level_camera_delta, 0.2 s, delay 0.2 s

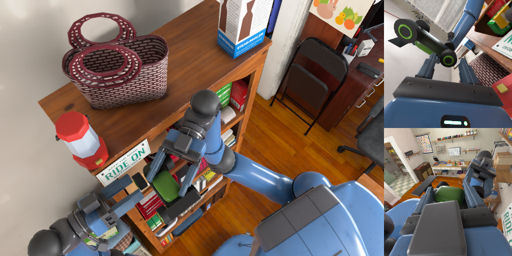R -71 688 233, -42 14 -89, -90 -2 43, 73. L -159 724 235, 79 1 61, -55 43 71, 57. Camera 2627, -1 87 48, 100 2 0

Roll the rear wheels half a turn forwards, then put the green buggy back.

R500500499500500500491 L504500467522501518500
